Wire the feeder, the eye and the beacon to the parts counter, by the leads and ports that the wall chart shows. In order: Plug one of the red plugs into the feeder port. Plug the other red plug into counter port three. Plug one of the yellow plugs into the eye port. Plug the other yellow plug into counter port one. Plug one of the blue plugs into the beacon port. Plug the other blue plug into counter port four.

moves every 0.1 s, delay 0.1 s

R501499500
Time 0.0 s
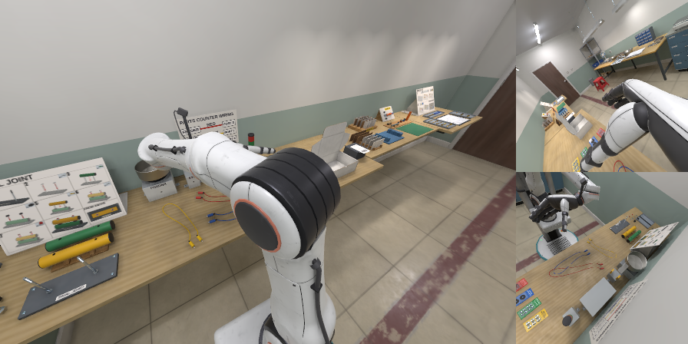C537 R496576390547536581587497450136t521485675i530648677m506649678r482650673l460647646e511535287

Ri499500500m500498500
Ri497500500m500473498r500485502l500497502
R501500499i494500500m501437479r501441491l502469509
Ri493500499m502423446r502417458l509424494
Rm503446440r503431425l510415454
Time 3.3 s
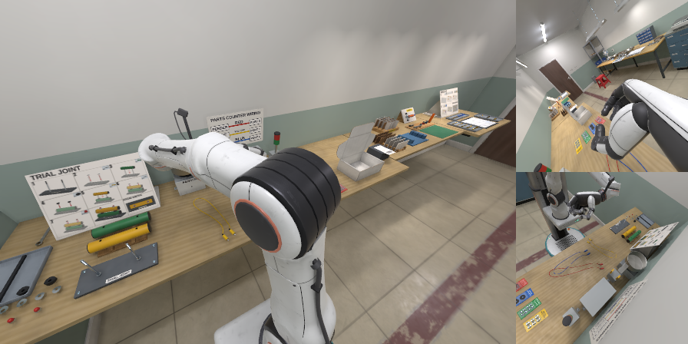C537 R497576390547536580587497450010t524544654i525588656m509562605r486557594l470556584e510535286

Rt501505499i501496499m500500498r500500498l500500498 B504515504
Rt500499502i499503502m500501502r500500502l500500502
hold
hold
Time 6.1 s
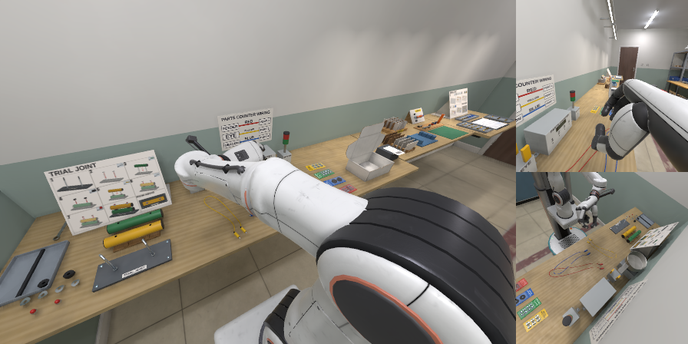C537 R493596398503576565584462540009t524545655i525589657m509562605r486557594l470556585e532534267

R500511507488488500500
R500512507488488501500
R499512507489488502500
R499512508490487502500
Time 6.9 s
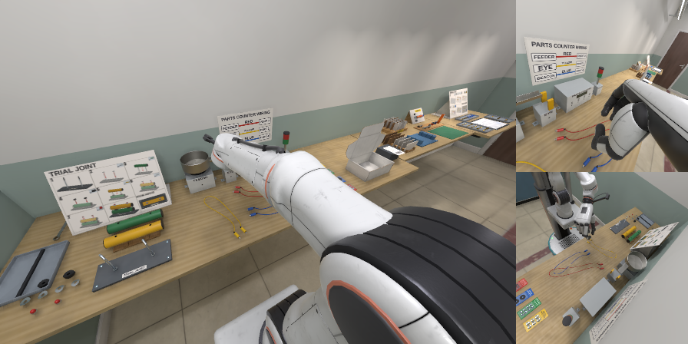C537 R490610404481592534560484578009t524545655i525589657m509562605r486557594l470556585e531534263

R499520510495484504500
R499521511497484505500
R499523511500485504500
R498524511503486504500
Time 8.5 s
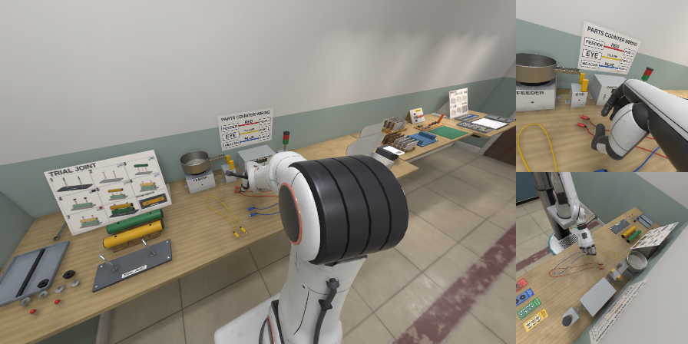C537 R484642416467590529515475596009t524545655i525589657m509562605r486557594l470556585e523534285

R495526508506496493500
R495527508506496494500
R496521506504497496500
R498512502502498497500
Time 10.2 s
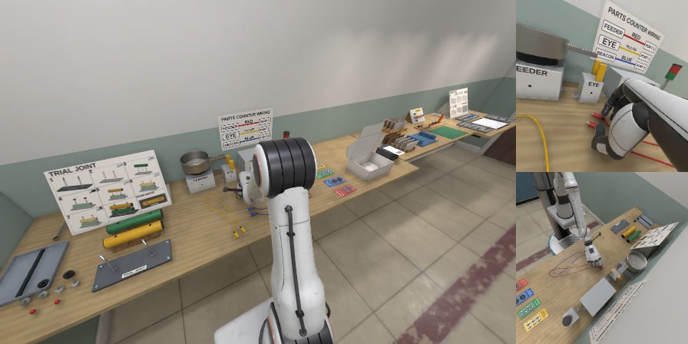C537 R474669434467588534506467594009t524545655i525589657m509562605r486557594l470556585e514546318

R496512500500500501500t500506498i501495498m500500497r500500497l500500497
R497508500494500501500t500500499i500499500m500500501r499500500l500499500
R499504500489500501500t500503499i501496499m500500499r500500499l500500499
R501502500488500501500t501506498i501492497m500500496r500501496l501501497
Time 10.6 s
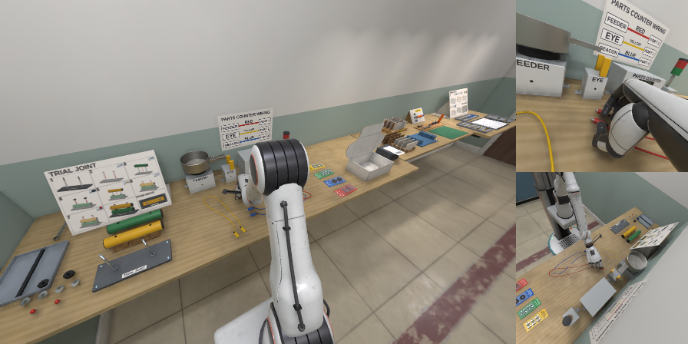C537 R472673434466590528506473596003t524550653i525586656m509561604r486557592l469555584e513548321

R501500499489500501500t501509497i502489495r500500496
R501498500492500500500i501493497m500500495r500500496l501501496
R502498500495500500500t499496502i499504502m500500503r500500503l500500503
Ri499504503m500499505r500500503l500500502
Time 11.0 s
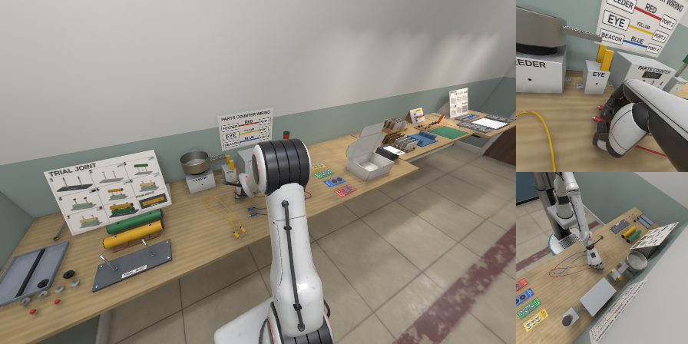C537 R472674433465593514506487599000t525552653i526581655m509562599r486557588l470557580e514548321

Rt499495502i499505503l500500502
Rt500503501i500497501m500501503r500500503l500499502
Rt500506500i500494499
Rt500507499i501493499
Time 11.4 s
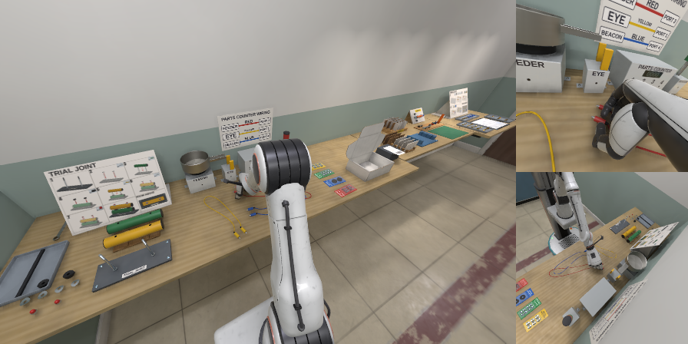C537 R472674433465593513506488599001t524550655i525584658m509561605r486557593l469556583e514548321

Ri501494499
Rt501501498i501497498
Rt501503497i501495497m500500497r500500497l501500498
Rt501506497i501494497m500499495r500500496l501501496
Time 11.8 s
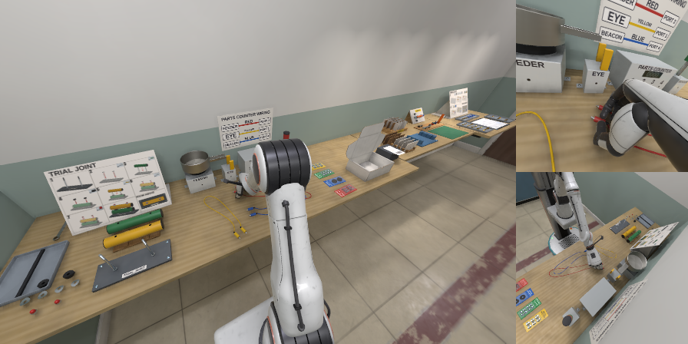C537 R472674433465593513506488599000t524553655i526580657m509562605r486557594l469555584e514548321

Rr500500496
Rt501507497i501494497m500500495r500500496l501501496
Rt501508497i501493497m500500496r500500496l500501497
Rm500500496r500500496l500501497
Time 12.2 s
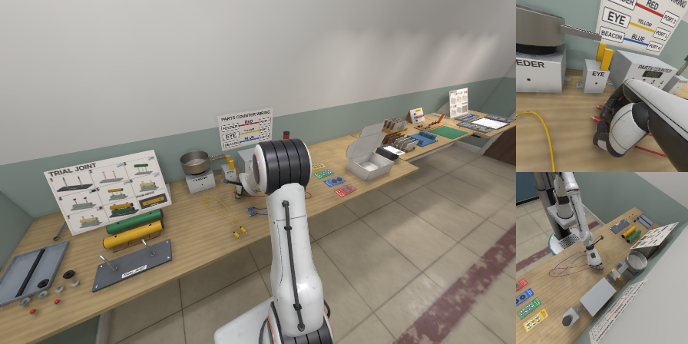C537 R472674433465593513506488599000t524552655i526580657m509561599r486557588l470557579e514548321

Rt501506497i501494497m500500496r500501496l500501497
Rm500500496r500501496l500501497
Rm500500496r499501496l500501497
R500499500m500501496r499501497l500501497
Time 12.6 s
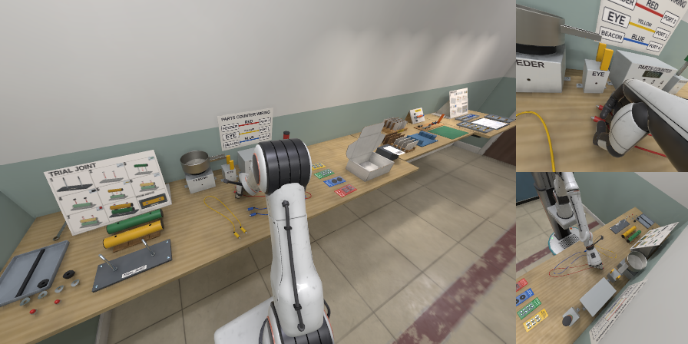C537 R472674433465593513506488599000t525552655i526580657m510561594r486558584l469558576e514548321

hold
R500499499m500502498r500502498
hold
hold
R500494499
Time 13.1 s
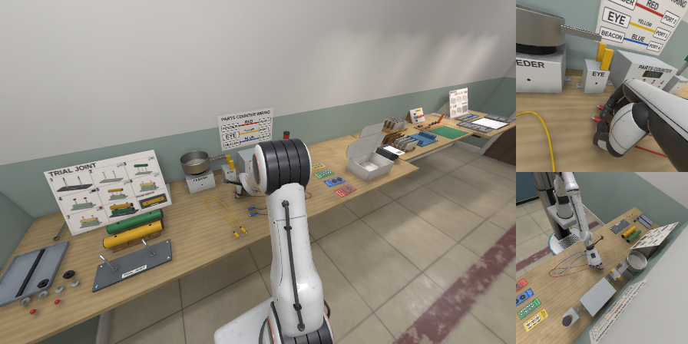C537 R472674433465593513506488599000t525552655i526580657m510564590r486560580l469559573e514548321

R500486499
R497478496499503501500
R492475490496507502500
R487475485493510503500t501507497m500500499r499501499
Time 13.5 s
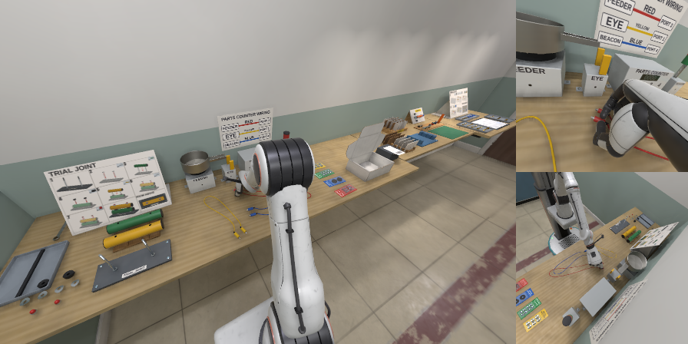C537 R471667432464592513510490599000t525552655i526580657m510564590r486560580l469559573e515544315

R484478482491512503500t501508496i501493496
R482484479491514503500t501509496i502491496
R481488478491516502500t501511495i502490495
R480491477491517501500t501512495i502489494
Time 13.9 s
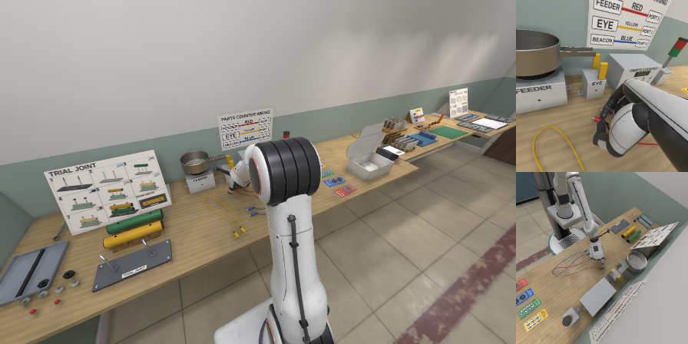C537 R464659424461592509530503595000t525552655i526580657m510564589r485561580l469559573e513540306

R480493477492517500500t502513494i502488493
R481496478494517499500
R480497478495518498500
R479500478497518497500
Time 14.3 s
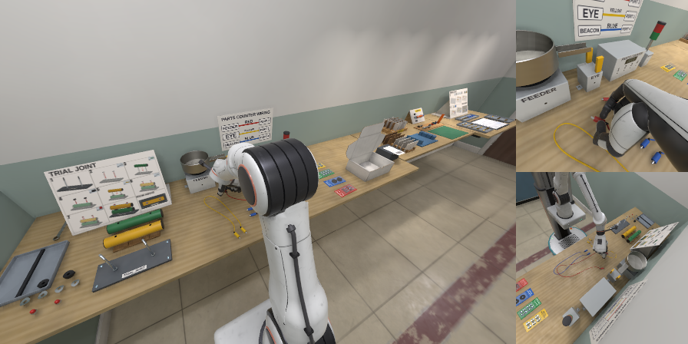C537 R456656415463592510554512583000t525553655i526580657m510564589r485561580l469559573e508540302

R479502478498518497500
R479504479500518497500
R479506481502518496500
R479509483504517496500
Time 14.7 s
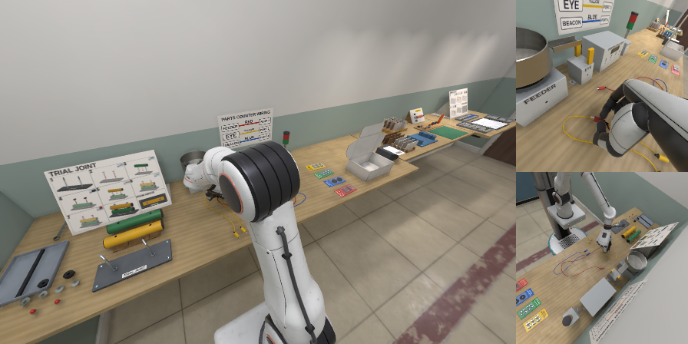C537 R447657406471594519576510565000t525553655i526580657m510564589r485561580l469559573e500542302

R481511486505514496500
R485512491504511496500
R488512495503508497500
R492509497502505499500
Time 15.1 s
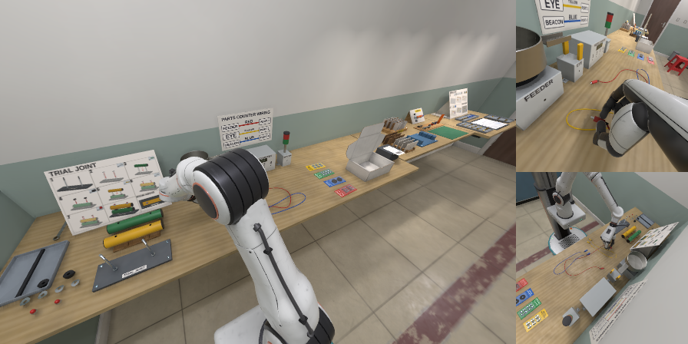C537 R440662402482593531588501548000t525553655i526580657m510564589r485561580l469559573e489548305

R498504499
Rt501511494i501490494
Rt501507496i501493496r500501499l500501499
Rt501506497i501494497
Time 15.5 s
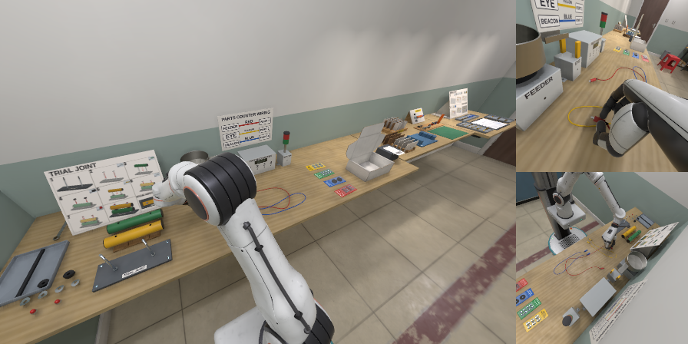C537 R439664402483593532589500545000t524553655i526580657m510564589r485561580l469559573e488549306

hold
hold
R497499507
R493500515
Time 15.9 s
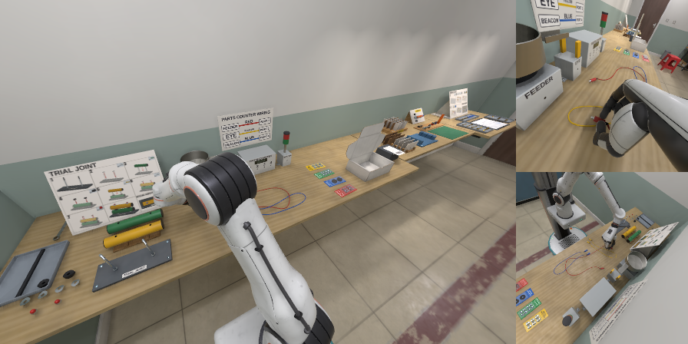C537 R438664403483593532589500546000t524552655i526580657m510564589r485561579l468560572e487549307

R490501524
R488501530500500500500
R486500532t501507497
R486500531t501508496i501493496
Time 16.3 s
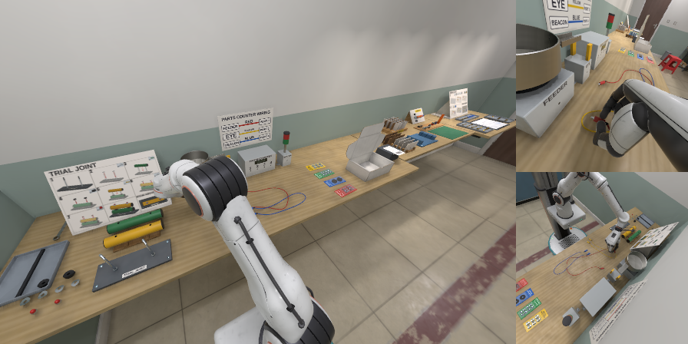C537 R432664415484594531589500546000t525552655i526580657m510564589r485561579l468560572e482556314

R489500525t501509495i501492495
R492500518t501511495i502490495
R496499510t501512494i502489494
Rt501511495i502490495
